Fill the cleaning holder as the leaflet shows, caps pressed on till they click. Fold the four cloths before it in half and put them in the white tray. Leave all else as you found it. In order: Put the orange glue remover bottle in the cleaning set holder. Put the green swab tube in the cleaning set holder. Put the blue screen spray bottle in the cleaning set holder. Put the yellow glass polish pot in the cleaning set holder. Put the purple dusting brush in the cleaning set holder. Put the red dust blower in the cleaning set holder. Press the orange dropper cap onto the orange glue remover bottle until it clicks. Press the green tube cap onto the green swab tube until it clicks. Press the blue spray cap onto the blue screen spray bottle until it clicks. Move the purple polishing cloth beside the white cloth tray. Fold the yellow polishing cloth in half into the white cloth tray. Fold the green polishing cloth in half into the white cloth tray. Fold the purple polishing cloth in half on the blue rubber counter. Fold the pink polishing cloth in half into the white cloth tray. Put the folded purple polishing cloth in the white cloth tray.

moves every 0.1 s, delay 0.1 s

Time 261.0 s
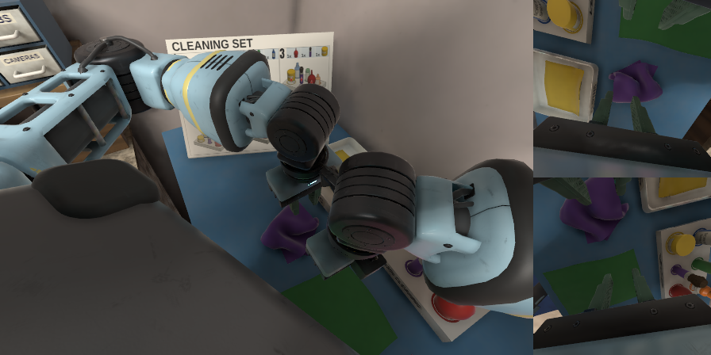C551 R535601282512599506589487544034e599551248 L523600309512599506411513456032e446549342 E536552

R497512460497500504500 L497512459497500505500
R498515460497500504500 L498515460498500504500
R498518463498500504500 L499517463498500504500
R499518467498500504500 L499518465498500503500e526511493
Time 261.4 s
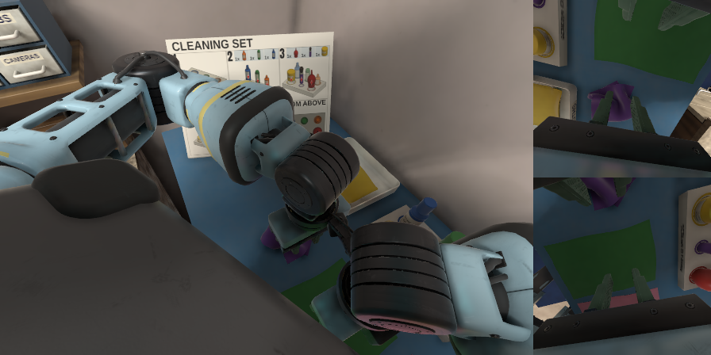C551 R534607265506600503589494545034e604557242 L521605292506600503411506456032e458553340 E536552

R499518472498500503500 L499518471498500503500
R499517477498500502500e506510490 L499517477
R499515483 L499515483499500502500
R499513488499500501500 L499514487
